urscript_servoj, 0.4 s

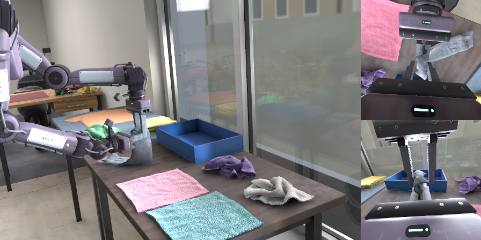R joints -11 -8 -19 72 7 27 172, 534 -20 139, 98 19 0, 19 -98 0, 6. L joints 39 -14 -15 49 -80 -90 112, 526 -25 168, 0 0 -100, -19 98 0, 32. Torso joints 908. Base. Camera 49 -1334 544, 43 87 -25, 88 -46 -8
servoj([-0.1871, -0.1406, -0.3263, 1.2539, 0.1166, 0.4729, 2.9990]) # right
rq_move(242) # right
servoj([0.6857, -0.2380, -0.2658, 0.8559, -1.4047, -1.5779, 1.9520]) # left
rq_move(180) # left
set_torso([0.908])
set_base([0.000, 0.000, 0.0000])

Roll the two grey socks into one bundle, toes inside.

servoj([-0.1871, -0.1402, -0.3261, 1.2548, 0.1158, 0.4725, 3.0001]) # right
rq_move(255) # right
servoj([0.7009, -0.2479, -0.2434, 0.8403, -1.4672, -1.5934, 2.0054]) # left
rq_move(167) # left
set_base([0.000, 0.000, 0.0003])
